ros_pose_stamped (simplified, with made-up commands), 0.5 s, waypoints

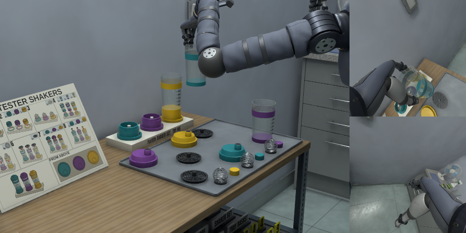R 589 -31 449, 0 0 -100, 100 0 0, 96, tips 15 -12 123, 21 106 124, 4 106 125, -13 107 122, -28 104 102. L 528 485 336, 0 0 -100, -95 -30 0, 79, tips 15 0 124, 24 -95 125, 6 -94 125, -10 -42 56, -22 -42 51. Base. Camera -1439 1007 738, 93 -21 -31, -22 -98 0
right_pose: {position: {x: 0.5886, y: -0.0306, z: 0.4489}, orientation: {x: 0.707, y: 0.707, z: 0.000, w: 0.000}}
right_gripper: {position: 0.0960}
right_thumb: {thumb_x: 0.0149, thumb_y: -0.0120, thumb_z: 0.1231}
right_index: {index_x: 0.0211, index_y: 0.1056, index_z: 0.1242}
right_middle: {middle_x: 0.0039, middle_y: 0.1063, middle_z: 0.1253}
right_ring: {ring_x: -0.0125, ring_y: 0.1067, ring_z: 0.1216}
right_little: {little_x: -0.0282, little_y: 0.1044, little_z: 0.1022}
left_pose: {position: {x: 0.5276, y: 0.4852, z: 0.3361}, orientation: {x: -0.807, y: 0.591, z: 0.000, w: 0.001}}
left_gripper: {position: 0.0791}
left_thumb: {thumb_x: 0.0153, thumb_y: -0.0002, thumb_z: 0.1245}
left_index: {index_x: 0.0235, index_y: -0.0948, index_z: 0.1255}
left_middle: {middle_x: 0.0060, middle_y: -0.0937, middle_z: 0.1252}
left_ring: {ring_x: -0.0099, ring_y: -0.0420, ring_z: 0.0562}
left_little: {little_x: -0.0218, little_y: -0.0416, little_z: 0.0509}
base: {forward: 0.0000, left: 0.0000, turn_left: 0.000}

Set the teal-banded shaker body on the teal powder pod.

right_pose: {position: {x: 0.5886, y: -0.0308, z: 0.4489}, orientation: {x: 0.707, y: 0.707, z: 0.000, w: 0.000}}
left_pose: {position: {x: 0.4974, y: 0.6096, z: 0.3446}, orientation: {x: -0.917, y: 0.398, z: 0.000, w: 0.003}}
left_gripper: {position: 0.0641}
left_thumb: {thumb_x: 0.0163, thumb_y: -0.0245, thumb_z: 0.1245}
left_index: {index_x: 0.0226, index_y: -0.0819, index_z: 0.1265}
left_middle: {middle_x: 0.0059, middle_y: -0.0818, middle_z: 0.1242}
left_ring: {ring_x: -0.0102, ring_y: -0.0432, ring_z: 0.0558}
left_little: {little_x: -0.0213, little_y: -0.0412, little_z: 0.0513}
